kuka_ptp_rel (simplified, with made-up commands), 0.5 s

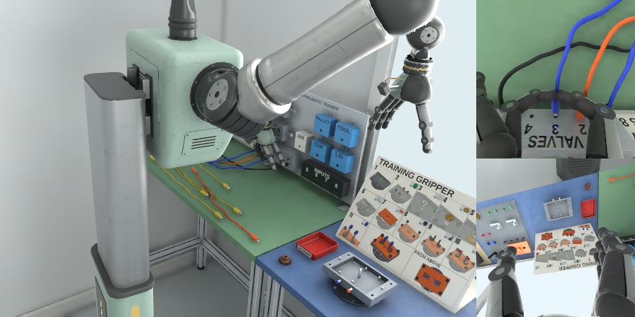R joints 151 44 -136 108 -80 38 51, 479 -311 1337, 0 0 -100, 0 100 0, 126, tips 0 -75 145, 23 74 147, 0 74 147, -23 74 147. L joints 76 47 -105 65 -59 0 23, 600 421 924, 9 0 -100, -6 100 0, 0, tips 0 11 130, 23 -103 128, 0 -7 130, -23 -103 128. Torso joints 912. Base. Camera -353 -964 1707, 47 78 -42, 87 -49 6

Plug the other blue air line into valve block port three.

R: PTP_REL {A1 -0.10, A2 -0.08, A3 -0.02, A4 -0.14, A5 0.04, A6 0.00, A7 -0.06}
L: PTP_REL {A1 -0.04, A2 -2.44, A3 -0.21, A4 -4.60, A5 -0.11, A6 1.71, A7 -1.58}
